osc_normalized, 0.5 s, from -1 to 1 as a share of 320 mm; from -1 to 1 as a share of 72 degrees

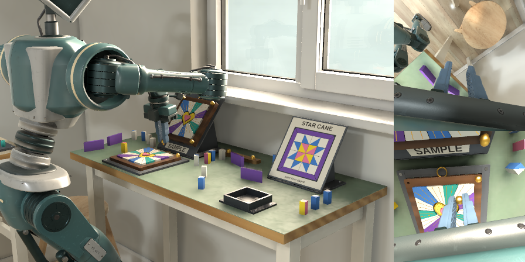R 392 -40 79, 10 0 -100, 16 -99 1, 13. L 290 398 155, 0 -1 -100, 80 60 -1, 28. Base. Camera -764 -1481 572, 65 72 -25, 74 -68 -2

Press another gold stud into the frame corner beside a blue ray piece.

[0.081, 0.317, -0.063, 0.002, -0.002, 0.156, 1.00, 0.000, 0.000, 0.000, 0.000, 0.000, 0.000, 0.50, 0.000, 0.000, 0.000]
